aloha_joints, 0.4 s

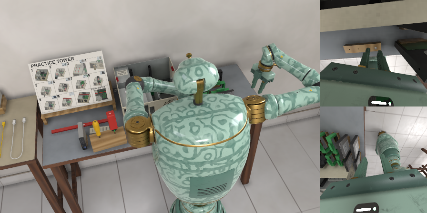R joints 71 92 -54 123 -111 117 64, 323 -389 1081, -6 20 -98, -94 -33 -1, 38. L joints 94 0 -118 84 111 -73 88, 425 -33 855, -1 0 -100, -28 -96 0, 22. Torso joints 347. Base. Camera -829 279 2238, 70 -10 -70, -20 -98 -6
[1.642, 0.001, -2.063, 1.462, 1.944, -1.273, 1.534, 0.20, 1.245, 1.611, -0.938, 2.152, -1.937, 2.048, 1.122, 0.34, 0.347, 0.000, 0.000, 0.000]

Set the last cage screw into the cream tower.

[1.587, -0.032, -2.078, 1.411, 1.894, -1.244, 1.532, 0.20, 1.244, 1.611, -0.938, 2.151, -1.936, 2.047, 1.122, 0.34, 0.347, 0.000, 0.000, 0.000]
